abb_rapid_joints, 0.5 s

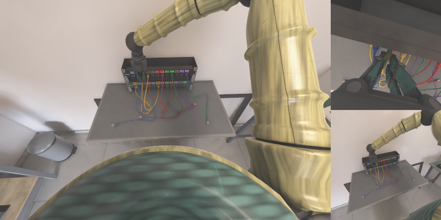R joints 123 6 50 93 -58 -56 69, 749 118 180, 8 1 -100, -4 -100 -1, 11. Torso joints 735. Base. Head -3 54. Camera 123 -4 674, 59 -3 -81, -5 -100 0
MoveAbsJ [122.6,6.2,50.0,93.0,-57.9,-56.0,68.9], vmax, fine, tool0;
g_MoveTo 11.4;
Set_torso [735.0];
Set_base [0.0,0.0,0.0];
Set_head [-2.8,53.9];

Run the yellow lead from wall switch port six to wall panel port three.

MoveAbsJ [120.1,6.9,51.7,88.8,-55.3,-60.3,63.5], vmax, fine, tool0;
g_MoveTo 0.5;
